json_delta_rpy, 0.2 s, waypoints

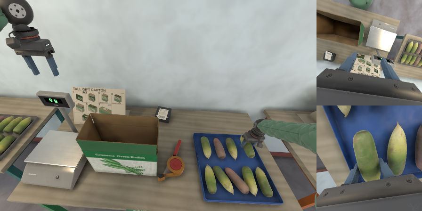R 567 -976 67, 0 -1 -100, 29 96 -1, 53. L 852 54 618, -7 3 -100, 34 94 0, 70. Base. Camera 235 -224 915, 70 -23 -68, -29 -96 2

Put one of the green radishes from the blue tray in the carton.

{"right": {"position": {"x": 4.9, "y": 25.4, "z": 59.4}, "rotation": {"roll": 0.1, "pitch": 0.0, "yaw": 3.5}, "grip": 0.46}, "left": {"position": {"x": -1.1, "y": 1.1, "z": 0.7}, "rotation": {"roll": -0.1, "pitch": 0.0, "yaw": 0.0}}}
